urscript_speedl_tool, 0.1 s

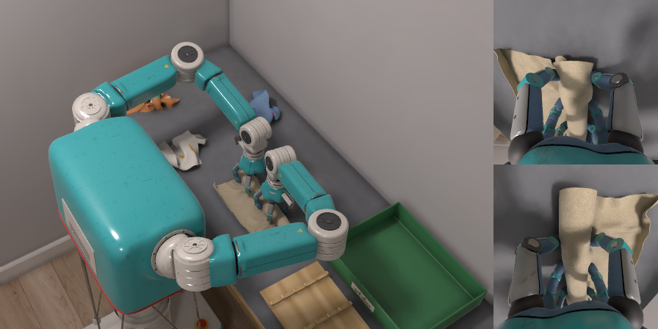R 102 1464 1087, -6 100 -2, -97 -5 25, 55, tips 0 -34 123, 32 0 124, 0 35 124, -32 0 123. L 40 1463 1186, -4 100 -4, 26 5 97, 50, tips 0 32 123, 35 0 124, 0 -32 123, -34 0 123. Base. Camera 1484, 1 76 65, 100 -2 0

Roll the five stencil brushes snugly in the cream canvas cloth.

speedl(in_tool([0.000, 0.000, 0.000, 0.00, 0.00, 0.00]), a=5) # right
rq_move(173) # right
set_thumb([0.000, 0.000, 0.000]) # right
set_index([0.000, 0.000, 0.000]) # right
set_middle([0.000, 0.000, 0.000]) # right
set_ring([0.000, 0.000, 0.000]) # right
speedl(in_tool([0.003, -0.004, -0.007, 0.00, 0.00, 0.00]), a=5) # left
rq_move(182) # left
set_thumb([0.000, 0.000, 0.000]) # left
set_index([0.000, 0.000, 0.000]) # left
set_middle([0.000, 0.000, 0.000]) # left
set_ring([0.000, 0.000, 0.000]) # left
set_base([0.000, 0.000, 0.00])
